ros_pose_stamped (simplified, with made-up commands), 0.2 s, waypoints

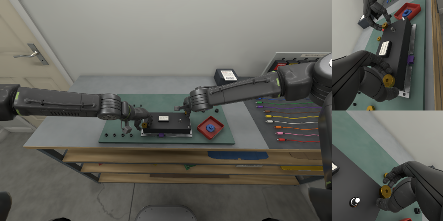R 529 -100 89, 0 0 -100, 100 3 0, 32, tips 13 17 104, 20 62 105, 5 62 105, -8 34 53, -18 33 47. L 451 98 88, -2 1 -100, -65 76 2, 32, tips 13 -18 104, 21 -62 105, 5 -62 105, -8 -34 54, -18 -32 48. Base. Head 0 49. Camera 132 0 557, 66 0 -75, 0 -100 0
right_pose: {position: {x: 0.5295, y: -0.1003, z: 0.0891}, orientation: {x: 0.696, y: 0.718, z: -0.002, w: 0.001}}
right_gripper: {position: 0.0318}
right_thumb: {thumb_x: 0.0130, thumb_y: 0.0174, thumb_z: 0.1042}
right_index: {index_x: 0.0202, index_y: 0.0620, index_z: 0.1053}
right_middle: {middle_x: 0.0047, middle_y: 0.0616, middle_z: 0.1055}
right_ring: {ring_x: -0.0080, ring_y: 0.0342, ring_z: 0.0529}
right_little: {little_x: -0.0184, little_y: 0.0332, little_z: 0.0470}
left_pose: {position: {x: 0.4513, y: 0.0976, z: 0.0877}, orientation: {x: 0.348, y: -0.937, z: -0.010, w: 0.005}}
left_gripper: {position: 0.0315}
left_thumb: {thumb_x: 0.0127, thumb_y: -0.0177, thumb_z: 0.1041}
left_index: {index_x: 0.0205, index_y: -0.0616, index_z: 0.1054}
left_middle: {middle_x: 0.0053, middle_y: -0.0620, middle_z: 0.1054}
left_ring: {ring_x: -0.0081, ring_y: -0.0339, ring_z: 0.0542}
left_little: {little_x: -0.0177, little_y: -0.0324, little_z: 0.0477}
base: {forward: 0.0000, left: 0.0000, turn_left: 0.000}
head: {pan: 0.001, tilt: 0.850}

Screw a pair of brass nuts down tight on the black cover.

right_pose: {position: {x: 0.5298, y: -0.1011, z: 0.0886}, orientation: {x: 0.480, y: 0.877, z: -0.001, w: -0.001}}
right_gripper: {position: 0.0319}
right_thumb: {thumb_x: 0.0134, thumb_y: 0.0173, thumb_z: 0.1042}
right_index: {index_x: 0.0200, index_y: 0.0614, index_z: 0.1051}
right_middle: {middle_x: 0.0047, middle_y: 0.0617, middle_z: 0.1055}
right_ring: {ring_x: -0.0080, ring_y: 0.0342, ring_z: 0.0540}
right_little: {little_x: -0.0182, little_y: 0.0330, little_z: 0.0475}
left_pose: {position: {x: 0.4561, y: 0.0980, z: 0.0902}, orientation: {x: 0.593, y: -0.805, z: 0.000, w: 0.000}}
left_gripper: {position: 0.0319}
left_thumb: {thumb_x: 0.0128, thumb_y: -0.0175, thumb_z: 0.1041}
left_index: {index_x: 0.0195, index_y: -0.0615, index_z: 0.1054}
left_ring: {ring_x: -0.0082, ring_y: -0.0340, ring_z: 0.0544}
left_little: {little_x: -0.0173, little_y: -0.0322, little_z: 0.0487}
base: {forward: 0.0001, left: 0.0000, turn_left: 0.000}
head: {pan: 0.000, tilt: 0.850}
